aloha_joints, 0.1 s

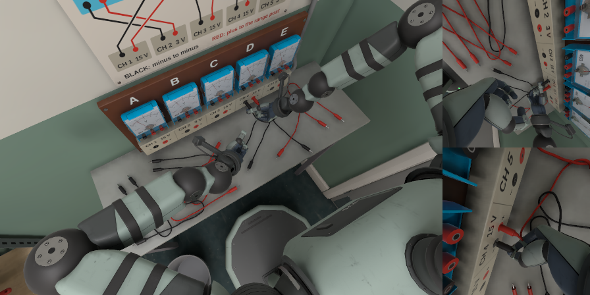R joints 106 26 29 108 3 20 97, 520 -88 57, 58 76 -31, -1 -37 -93, 0, tips 7 40 101, 15 38 104, 6 38 53, -8 36 47. L joints 92 49 66 136 21 28 90, 409 12 168, 48 -88 -6, -2 -8 100, 11, tips 14 -23 90, 15 -56 91, 5 -36 63, -9 -34 55. Torso joints 761. Base. Camera 195 201 762, 33 -18 -93, -49 -87 -1
[1.604, 0.862, 1.151, 2.367, 0.364, 0.494, 1.573, 0.13, 0.014, -0.023, 0.090, 0.015, -0.056, 0.091, 0.005, -0.036, 0.063, -0.009, -0.034, 0.055, 1.847, 0.455, 0.506, 1.890, 0.053, 0.348, 1.697, 0.00, 0.007, 0.040, 0.101, 0.015, 0.038, 0.104, 0.006, 0.038, 0.053, -0.008, 0.036, 0.047, 0.761, 0.000, 0.000, 0.000]

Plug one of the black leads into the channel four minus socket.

[1.603, 0.860, 1.151, 2.361, 0.363, 0.489, 1.572, 0.14, 0.014, -0.023, 0.090, 0.014, -0.056, 0.091, 0.005, -0.036, 0.063, -0.009, -0.034, 0.056, 1.849, 0.439, 0.517, 1.839, 0.062, 0.316, 1.709, 0.00, 0.017, 0.062, 0.089, 0.021, 0.012, 0.086, 0.006, 0.038, 0.053, -0.008, 0.036, 0.047, 0.761, 0.000, 0.000, 0.000]
